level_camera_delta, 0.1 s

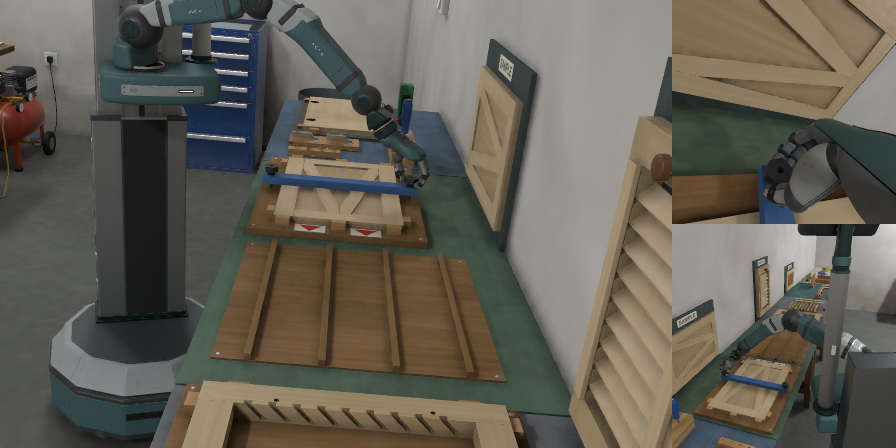R 243 588 1812, 16 96 22, 82 -1 -57, 28, tips 15 24 124, 25 66 126, 6 68 125. Base. Camera 643, 3 37 93, 100 -8 0

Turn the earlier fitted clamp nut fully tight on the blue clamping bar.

R496499495503505498485t506531489i496484494m499485495 B500500500
